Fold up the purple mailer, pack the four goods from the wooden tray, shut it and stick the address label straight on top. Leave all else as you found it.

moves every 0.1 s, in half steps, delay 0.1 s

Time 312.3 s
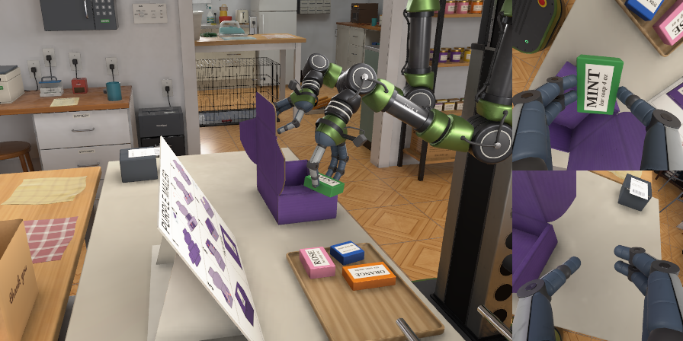C520 R514592602425561475450473582044t500468646i512530647m488530647e629577620 L539599508491600501428494431049t500533645i512467646m488467646e637577514

L445508664496562493500
L445508664497558491500
L447510659497550491500
L450516651499540493500
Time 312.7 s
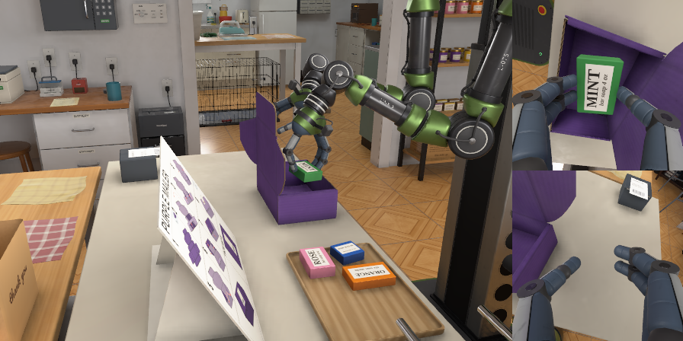C520 R514592602425561475450473582044t500468646i512530647m488530647e629577620 L530600535496600500408496460049t500533645i512467646m488467646e627576518

L458538623499528493500
L471562590500518494500
L484590552
L493606524501506499500
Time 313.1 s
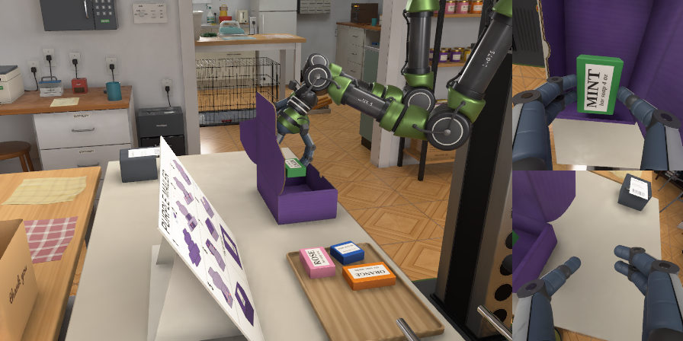C520 R514592602425561475450473582044t500468646i512530647m488530647e629577620 L523607554500600499403500475049t500533645i512467646m488467646e618573525

L499604507
L503586500
L501556499
L501532499t500489498i500509498m500510498
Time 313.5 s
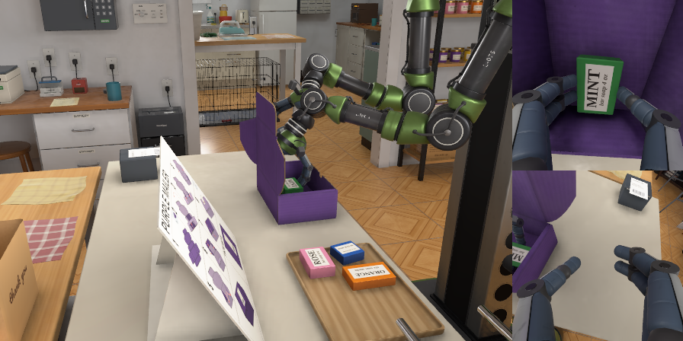C520 R514592602425561475450473582044t500468646i512530647m488530647e629577620 L523623556501600500403501477049t500533645i512467646m488467646e618573526

Lt500496500i500503500m500503500
L501514499t500501500i500499500m500499500
L501512499t500502500i500498500m500498500
Lt500503500i500497500m500497500
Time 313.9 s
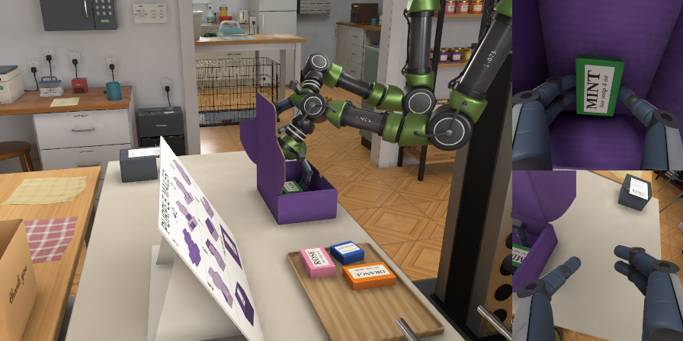C520 R514592602425561475450473582044t500468646i512530647m488530647e629577620 L523626556500600500403500477052t500534645i512466647m488466647e619573525

Lt500504500i500496500m500496500
Lt500505500i500496500m500496500
Li500497500m500497500
Li500499500
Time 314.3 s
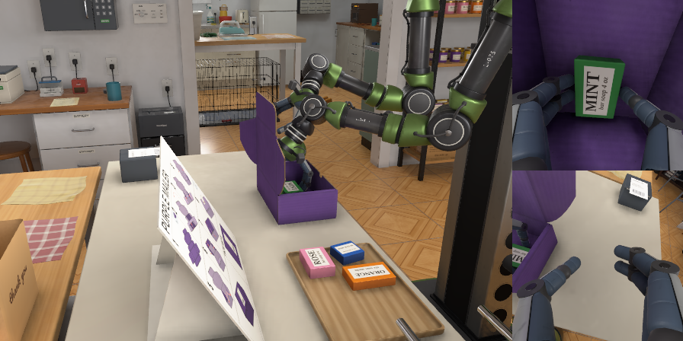C520 R514592602425561474450473582044t500468646i512530647m488530647e629577620 L523626556500600500403500477060t500538645i512462647m488462647e619573525

hold
hold
L503500497
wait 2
L501498499
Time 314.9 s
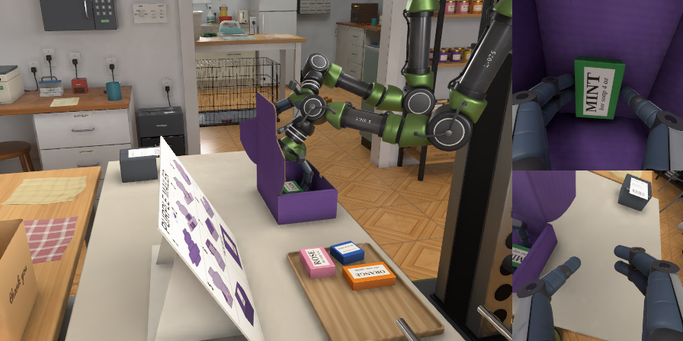C520 R514592602425561475450473582044t500468646i512530647m488530647e629577620 L523626556500600500403500477062t500540645i512461646m488461646e619573525

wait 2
L501454499
L501410499
L503376497500498500500
L504372490500496500500t500501500i500499500
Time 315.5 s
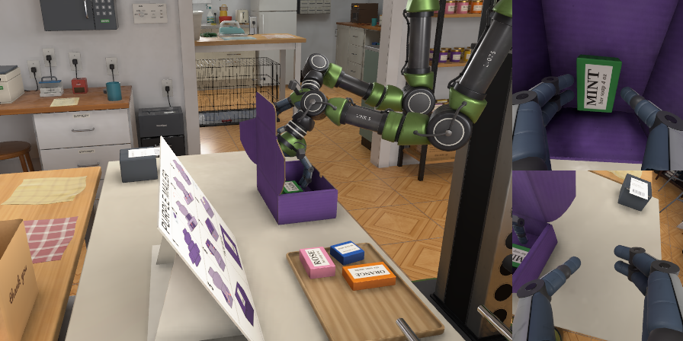C520 R514592602425561475450473582044t500468646i512530647m488530647e629577620 L522621556500600500403500477062t500540645i512461646m488461646e618573525

L514394460501486501500
L524424425501472501500t500502500i500498500m500498500
L539456389503458503500
L545478363503450506500t500502500i500498500m500497500
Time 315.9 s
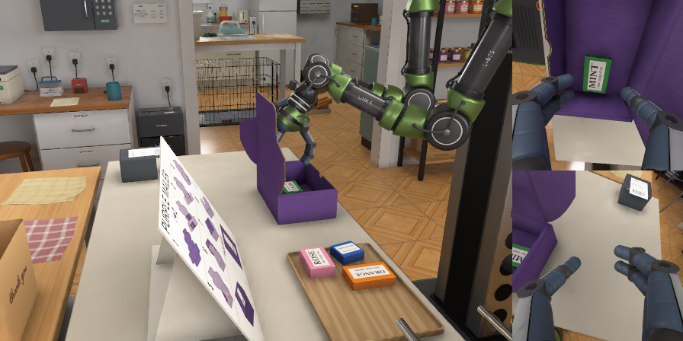C520 R514592602425561474450473582044t500468646i512530647m488530647e629577620 L524603550499600501405499470063t500541645i512460646m488461646e618573525

L549490350503446506500m500498500
L552494345503444506500t500502500i500498500m500498500
L552494345503442506500
L552494345503442506500t500503500i500497500m500498500
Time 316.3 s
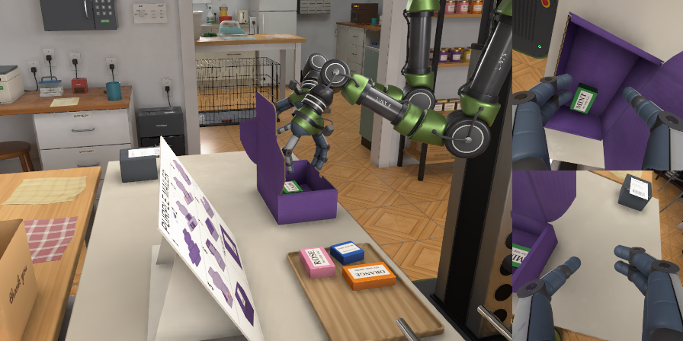C520 R514592602425561474450473582044t500468646i512530647m488530647e629577620 L531600527496600503417498444067t500542645i512459646m488458646e626576518

L550496343501440504500i500498500
L550496343501438504500t500503500i500497500m500497500
L550496343501436504500m500498500
L552496345500432506500i500498500m500498500
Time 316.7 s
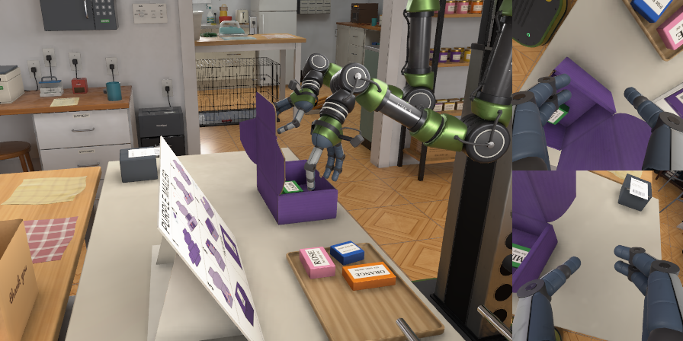C520 R514592602425561474450473582044t500468646i512530647m488530647e629577620 L539599502492600503441497419072t500545645i512456646m488457646e634577514

L552496345500430506500
L550498346499428504500t500502500i500498500m500498500
L548510349500430500500m500498500
L546528353501432493500t500503500i500497500m500497500
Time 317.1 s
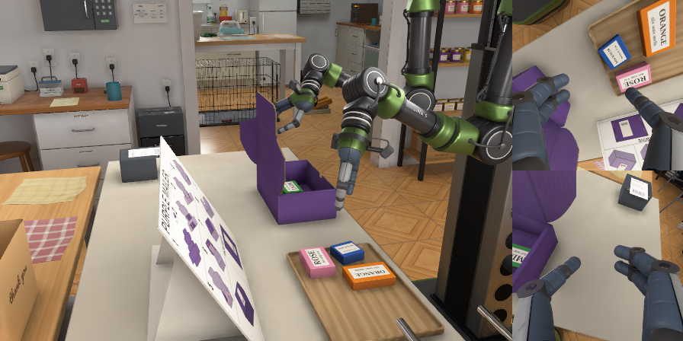C520 R514592602425561474450473582044t500468646i512530647m488530647e629577620 L547598476488599500476497403075t500546645i512455646m488455646e635577512

L542554360503436483500i500498500
L538570373506442477500
L526558412504460482500
L514534452
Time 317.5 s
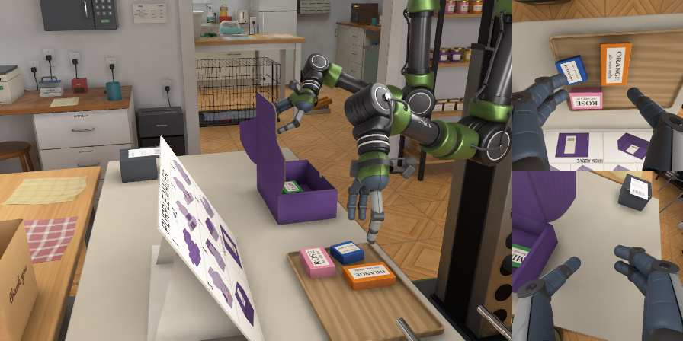C520 R514592602425561475450473582044t500468646i512530647m488530647e629577620 L554605453495600499512500401080t500549645i512452647m488452647e629576506

hold
hold
L503500500
hold
